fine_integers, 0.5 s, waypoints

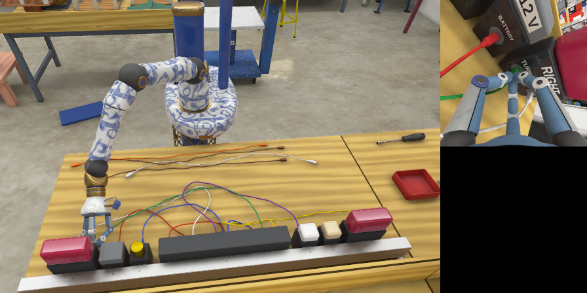R 689 -359 57, 86 -1 -50, 25 -86 44, 1, tips 0 -9 145, 4 1 145, -11 4 145. Base. Camera 1170 -39 962, -69 10 -72, 12 99 2
68870,-35899,5691,24282,6507,13880,70,0,-931,14458,379,146,14505,-1086,429,14485,0,0,0

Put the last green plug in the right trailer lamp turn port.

69094,-35726,5691,24122,6513,14078,0,0,-1132,14509,523,297,14403,-936,531,14438,49,0,-9
